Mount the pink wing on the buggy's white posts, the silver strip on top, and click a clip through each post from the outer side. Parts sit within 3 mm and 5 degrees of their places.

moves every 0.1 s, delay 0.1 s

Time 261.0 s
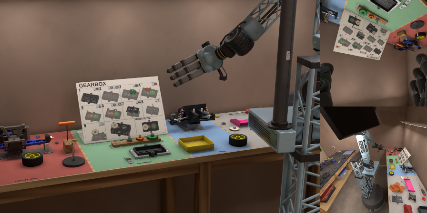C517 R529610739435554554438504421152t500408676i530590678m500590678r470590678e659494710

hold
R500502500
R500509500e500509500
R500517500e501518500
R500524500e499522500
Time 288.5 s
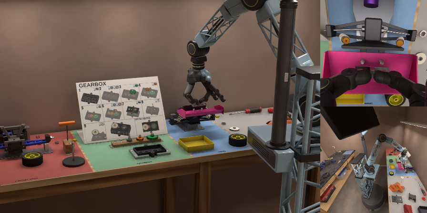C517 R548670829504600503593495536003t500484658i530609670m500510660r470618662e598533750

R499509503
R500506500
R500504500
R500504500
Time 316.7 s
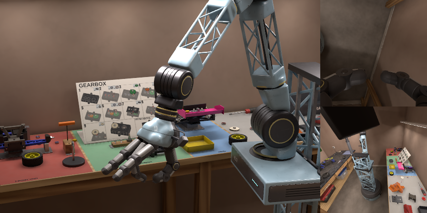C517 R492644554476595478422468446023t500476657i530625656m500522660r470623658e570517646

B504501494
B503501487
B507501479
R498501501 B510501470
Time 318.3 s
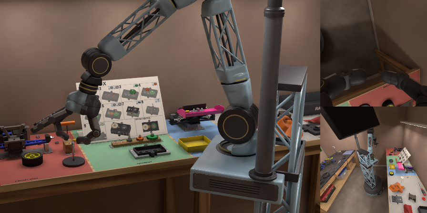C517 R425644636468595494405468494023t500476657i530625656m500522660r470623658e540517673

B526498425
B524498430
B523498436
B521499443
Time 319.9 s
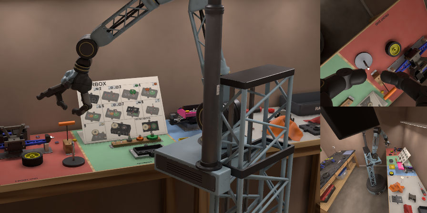C517 R410644713468595507411468533023t500476657i530625656m500522660r470623658e530517702

R491501546500503500500
R489502555501504501500t500498501
R489504559502506501500
R489505561504507501500
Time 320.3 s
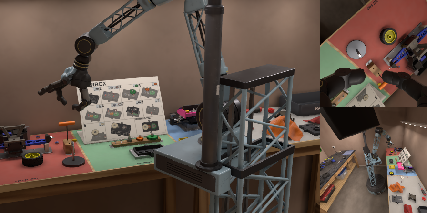C517 R406645734468594509413467537028t500473658i530625656m500525660r470623658e527519709

R489507561504507501500
R489509560503507501500
R489512560501507499500
R488515558501507495500
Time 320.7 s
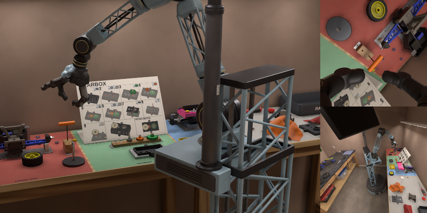C517 R402648760470594516417466545029t500473658i530625656m500525660r470623658e520524719

R488518553500506489500
R489519545499506485500
R490523541498506483500e452536524
R491528538498505482500e445539514
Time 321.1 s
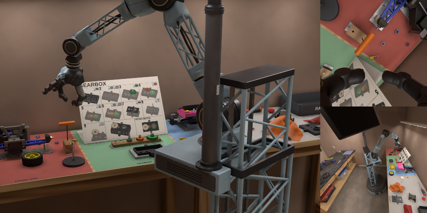C517 R398656782488598516417481553029t500473658i530625656m500525660r470623658e506535733

R491531532498504484500e445539505
R492532522499503490500e457533502
R495531514500502495500
R499525508501500498500
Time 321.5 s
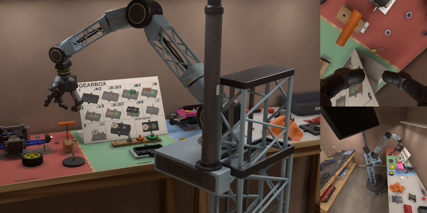C517 R395670794508599512419500558029t500473658i530625656m500525660r470623658e485551738

R500516503
R500508500
R500503500
R500501500
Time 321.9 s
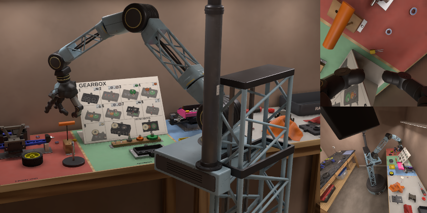C517 R395676795509599513418500558029t500473658i530625656m500525660r470623658e481555740

hold
hold
hold
R501510503499504496500t500503500m500498500
R502520506497509491500t500503499i500499501m500498499r500501499
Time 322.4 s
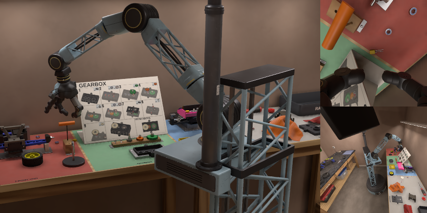C517 R395677796511599512420502560029t500473658i530625656m500525660r470623658e479557740

R501527508496512489500t500506498i500495504m500491497r500499501
R501527508497513489500t500502500i500500501m500498500r500502498
R501526506498515490500t500503499i500499501m500495498r500501499
R501527505499518491500t500499501i500502498m500502502r500502498
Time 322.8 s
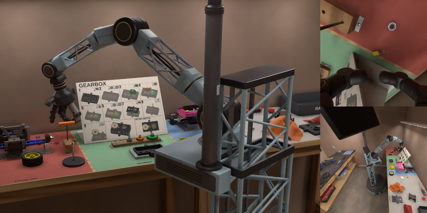C517 R396689799528596503435517574020t500477657i530623658m500520659r470623659e468573745

R502524504502521494500i500501499r500503497
R502521502505523496500
R502515499508524497500
R502512498510524498500
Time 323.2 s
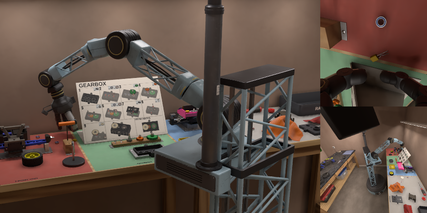C517 R397697800535594498460517590022t500476658i530624657m500521660r470622659e463582746

R502509498510524499500
R501507498510523500500
R501505499509522500500
R500504498508521500500
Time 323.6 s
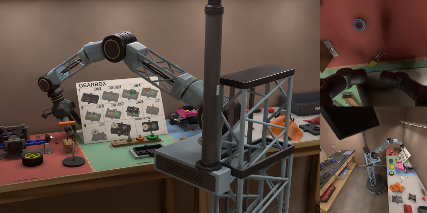C517 R398701799536593499495503600022t500476658i530624657m500521660r470622659e460585743

R500504499506517500500
R500503500504512501500
R500501500502506501500
R500500500501502500500
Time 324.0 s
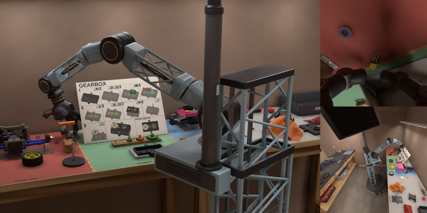C517 R397702798535594498518495598022t500476658i530624657m500521660r470622659e458585740

R500500500500501500500
hold
hold
hold
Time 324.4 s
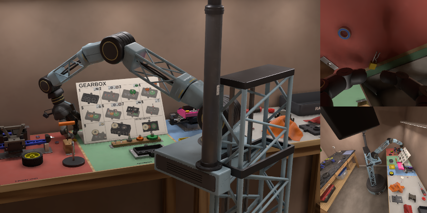C517 R398702798535594498519495598022t500476658i530624657m500521660r470622659e458585741

R501507499503505501500
R503513499506510501500
R503514499506509501500
R502510499505506501500
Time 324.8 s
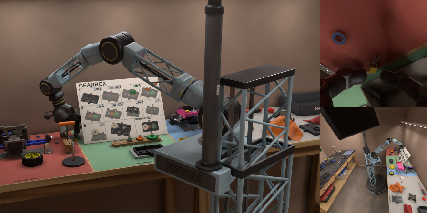C517 R398706798534594500528490595022t500476658i530624657m500521660r470622659e457585739

R501505499
R501502499
hold
hold
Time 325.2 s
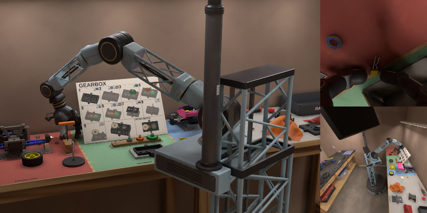C517 R398708798533594502532487594021t500477657i530624657m500521660r470622659e457585738

Rt500501501m500498500r500503498
Rt500504501m500495500
R500501501
Rt500504501m500495500
Rt500503501m500495500
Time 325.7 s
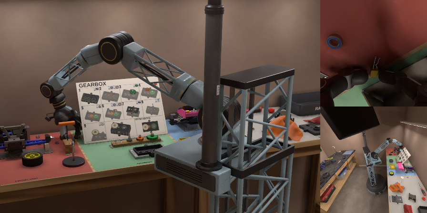C517 R398708798533594502532487594015t500479657i530624657m500518660r470624657e457585738

Rt500503501m500495500
Rt500503501m500495500
Rt500500499m500498498
R501501500t500501498i500496504m500495496r500496504
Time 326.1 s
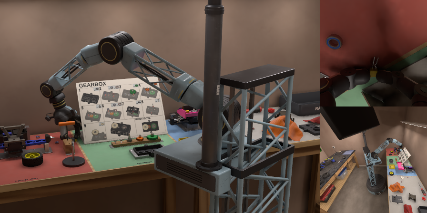C517 R398708798533594502532487594008t500482658i530624657m500514661r470625657e457585738

Ri500495505r500494505
Rt500503499i500493506m500494498r500493506
Rm500496499
Rt500504499m500495499r500493505
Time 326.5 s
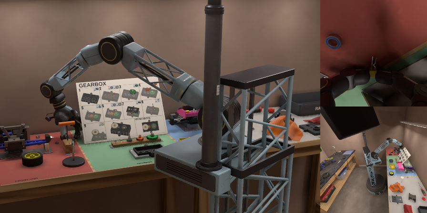C517 R399708798534594502532487594008t500482657i530620661m500513659r470619662e457585738

Ri500494504m500494498r500492506
Rt500505498i500492505r500492506
Ri500492505m500493497r500493505
Ri500492505m500492497
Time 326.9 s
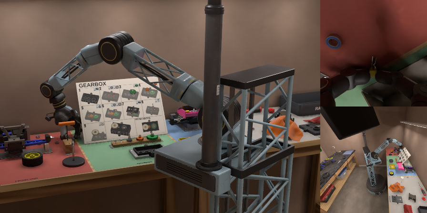C517 R399708798534594502531487594007t500482658i530613666m500513659r470612667e457585738

R500501500t500506497i500493505
Ri500492505m500491496r500497501
hold
Rt500508496i500492505m500489495r500496502
Ri500492505r500493504
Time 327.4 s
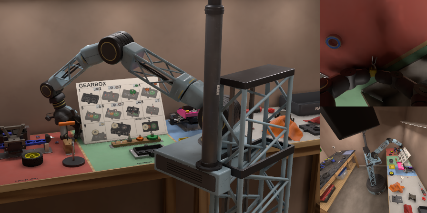C517 R398708798534594502532486594007t500482658i530609669m500512660r470605671e457585737

Rr500492504
hold
Rr500495502
Ri500507495r500508496
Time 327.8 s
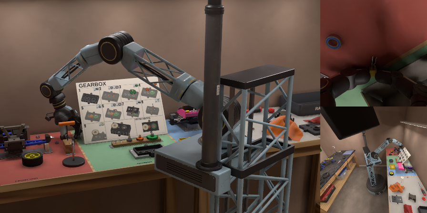C517 R398708798534594503532486594007t500482658i530608670m500512660r470597675e457584737

Rr500508496
Ri500507495
Ri500507495r500507496
Ri500507495r500507495
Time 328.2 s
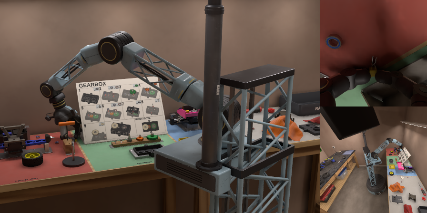C517 R398708798534594502532487594007t500482658i530615665m500512660r470605671e457585737

Ri500507495r500507495
Ri500507494r500507495
Rr500507495
hold
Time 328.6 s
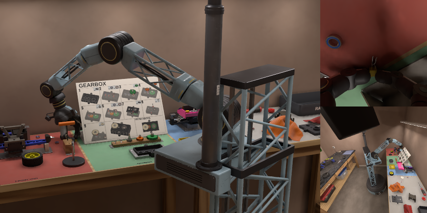C517 R398708798534594502531487594007t500482658i530622659m500512660r470614665e457585738

hold
R498498500498499500500
R495494500496498499500
R492489501494496498500
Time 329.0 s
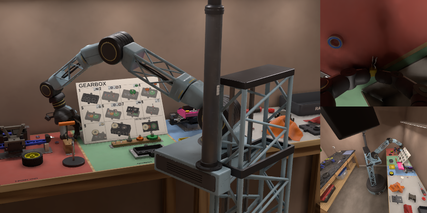C517 R398707798534594501531488594007t500482658i530623659m500512660r470616663e457585738

R490485500492494497500
R490481500491492497500
R490478499491491497500
R491476497491491498500
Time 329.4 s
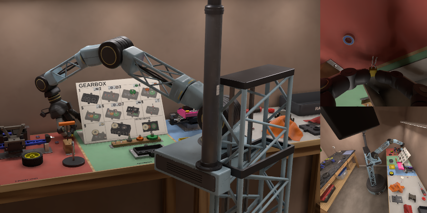C517 R394700798538592494521498598007t500482658i530623659m500512660r470616663e456590742

R491477497491490499500
R493476496492489500500
R495478495494489501500
R497482495496491501500
